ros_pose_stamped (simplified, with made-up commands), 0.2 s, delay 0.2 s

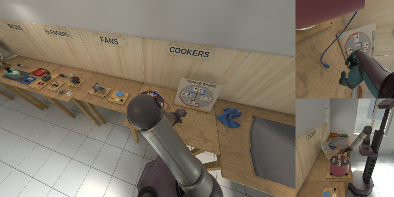R 455 109 87, 19 -58 -79, 97 23 6, 14, tips 17 27 107, 17 67 107, 6 44 74, -10 41 66, -21 39 60. Base. Camera 8 189 795, 56 28 -78, 45 -89 0
pose: {position: {x: 0.4550, y: 0.1088, z: 0.0866}, orientation: {x: 0.594, y: 0.737, z: -0.176, w: 0.270}}
gripper: {position: 0.0135}
thumb: {thumb_x: 0.0170, thumb_y: 0.0270, thumb_z: 0.1067}
index: {index_x: 0.0173, index_y: 0.0674, index_z: 0.1075}
middle: {middle_x: 0.0061, middle_y: 0.0436, middle_z: 0.0743}
ring: {ring_x: -0.0096, ring_y: 0.0405, ring_z: 0.0657}
little: {little_x: -0.0211, little_y: 0.0386, little_z: 0.0599}
base: {forward: 0.0000, left: 0.0000, turn_left: 0.000}

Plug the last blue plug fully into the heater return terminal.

pose: {position: {x: 0.4606, y: 0.1112, z: 0.0340}, orientation: {x: 0.513, y: 0.784, z: -0.166, w: 0.308}}
thumb: {thumb_x: 0.0171, thumb_y: 0.0262, thumb_z: 0.1068}
middle: {middle_x: 0.0061, middle_y: 0.0436, middle_z: 0.0744}
ring: {ring_x: -0.0097, ring_y: 0.0406, ring_z: 0.0653}
little: {little_x: -0.0208, little_y: 0.0386, little_z: 0.0600}
base: {forward: 0.0000, left: -0.0001, turn_left: 0.000}
